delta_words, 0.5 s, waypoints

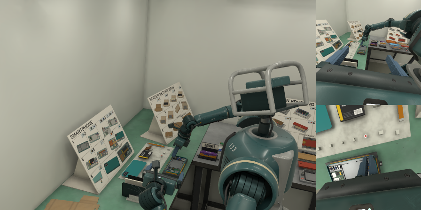R 141 890 1577, -30 95 10, 33 0 95, 5. L 72 682 1076, 27 10 96, 96 10 -28, 110. Base. Camera 936, 2 36 93, 100 -6 0

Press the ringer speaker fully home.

R down 4 close 5 B500500500
